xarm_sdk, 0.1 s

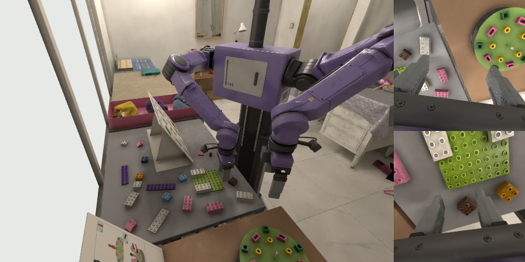R 366 89 71, 0 0 -100, -66 -75 0, 51. L 440 300 233, 0 0 -100, 87 50 0, 94. Base. Camera 904 400 667, -64 -56 -53, -65 76 0
right.set_servo_cartesian([366.4, 88.9, 71.3, -180.0, 0.0, -41.4])
right.set_gripper_position(465)
left.set_servo_cartesian([440.5, 299.7, 232.9, 179.9, -0.1, 120.0])
left.set_gripper_position(850)
base.move(0.0, 0.0, 0.0)

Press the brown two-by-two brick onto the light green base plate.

right.set_servo_cartesian([339.7, 104.0, 70.2, -180.0, 0.0, -16.4])
left.set_servo_cartesian([440.4, 299.7, 233.2, 179.8, -0.1, 120.0])
